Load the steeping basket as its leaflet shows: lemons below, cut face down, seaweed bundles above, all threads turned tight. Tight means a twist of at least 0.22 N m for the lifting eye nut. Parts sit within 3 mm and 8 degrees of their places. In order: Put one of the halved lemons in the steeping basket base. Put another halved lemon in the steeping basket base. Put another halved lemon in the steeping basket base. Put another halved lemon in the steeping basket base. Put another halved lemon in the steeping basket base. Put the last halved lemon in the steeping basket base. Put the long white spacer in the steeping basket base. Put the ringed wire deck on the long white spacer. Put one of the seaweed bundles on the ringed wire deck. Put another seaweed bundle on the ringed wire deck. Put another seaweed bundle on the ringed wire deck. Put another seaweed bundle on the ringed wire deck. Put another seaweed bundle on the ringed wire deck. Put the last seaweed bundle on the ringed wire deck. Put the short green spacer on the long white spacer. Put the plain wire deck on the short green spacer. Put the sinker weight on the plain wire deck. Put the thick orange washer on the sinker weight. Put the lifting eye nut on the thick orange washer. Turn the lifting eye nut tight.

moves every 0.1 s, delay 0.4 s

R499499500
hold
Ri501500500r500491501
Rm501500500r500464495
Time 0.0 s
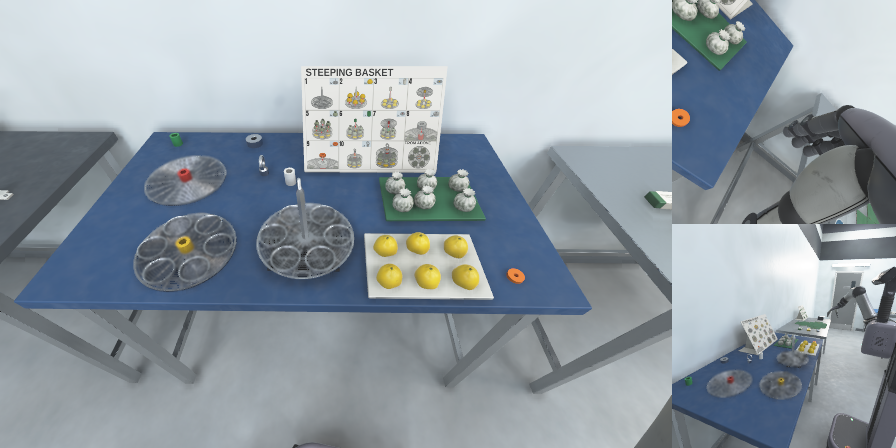C547 R622575308500600500516500599081t513490603i518589604m503590605r489590602e552515266 E510548

Ri502500500m502500500r502446473
Rr502455456
Rr502478459
Rr501496477
hold
Rr500500497
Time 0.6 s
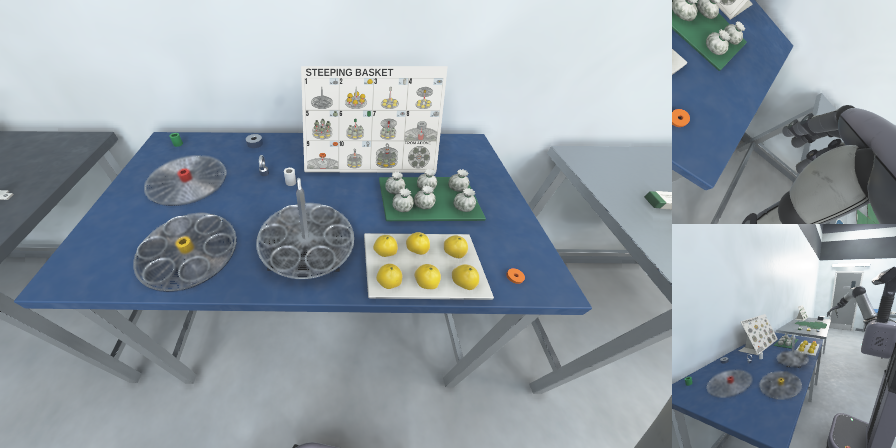C547 R622575308500600500516500599081t513490603i519589604m504590605r489556598e552515266 E510548

R499497500
R499491500e500491500
R499481500e500482500
R498471499e500474499
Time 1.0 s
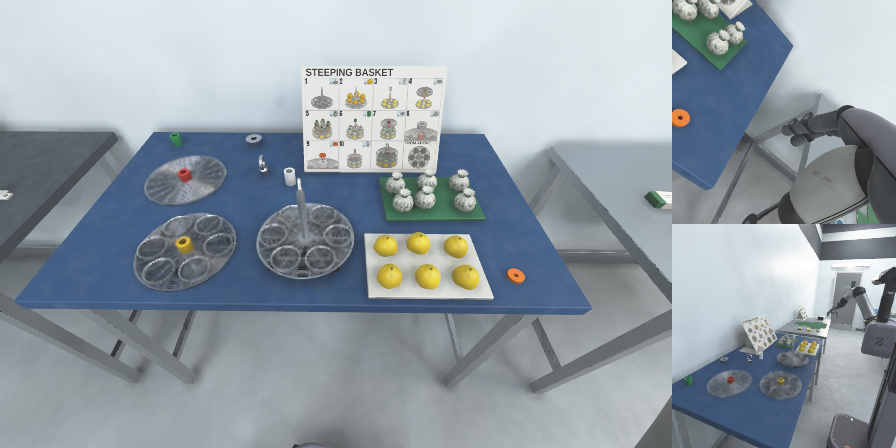C547 R622575308500600500516500599081t513489603i520589604m505590605r492534557e552515266 E510548

R498466499e499471499
R498465499e499470499
R499467500e500470500
R499468500e500470500
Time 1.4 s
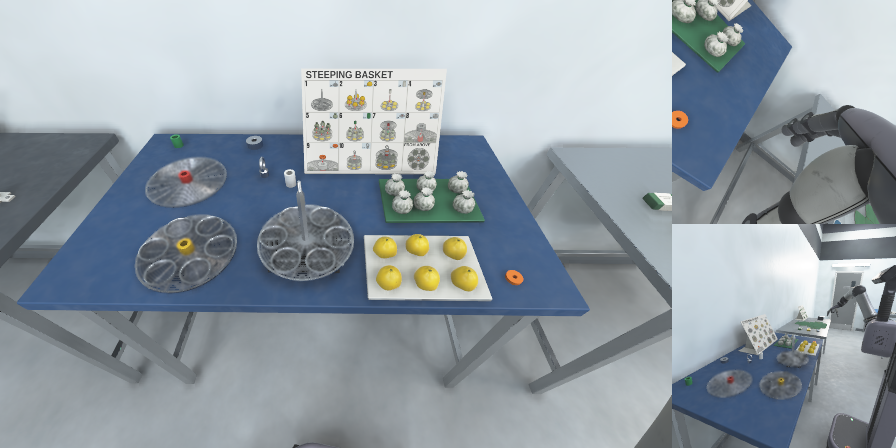C547 R622575308500600500516500599081t513489603i520589604m505590605r491534556e552516266 E510548

R499469500e501470500
R499472500e501470500
R499478500e502472501
hold
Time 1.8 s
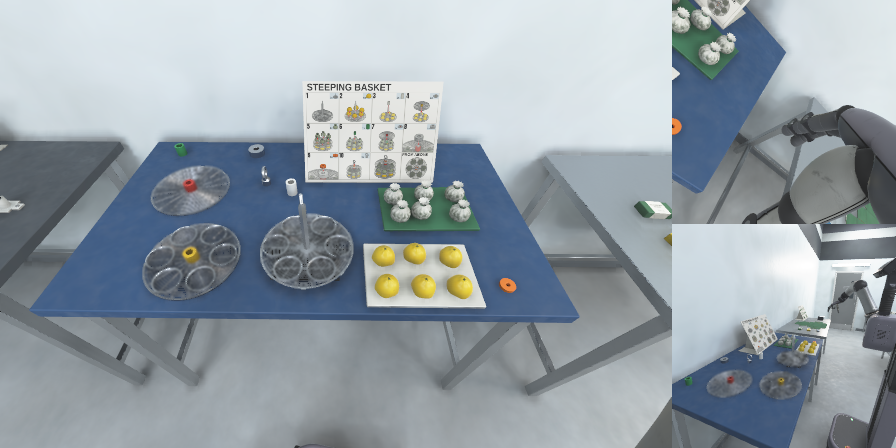C547 R622573308500600500515500599081t513489603i520589604m505590605r491534556e551515266 E510548

hold
hold
hold
hold
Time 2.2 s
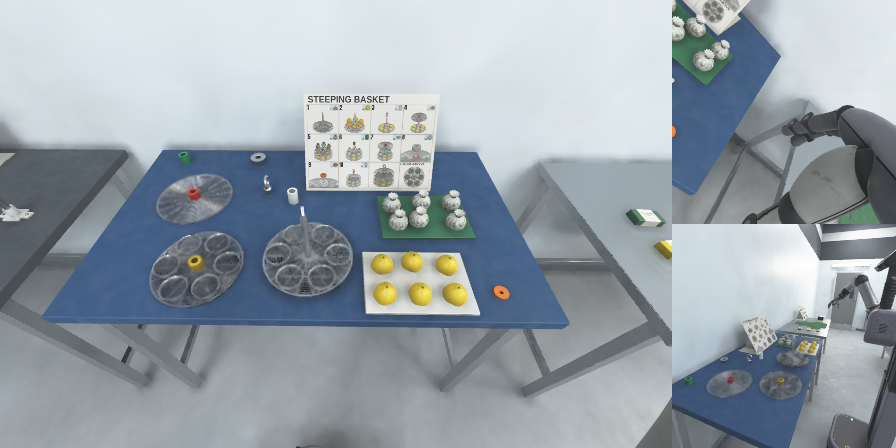C547 R622574308500600500516500599081t513489603i520589604m505590605r491534556e551516266 E510548

B502501501
B509505505
B521511512
B534518519
B545524525
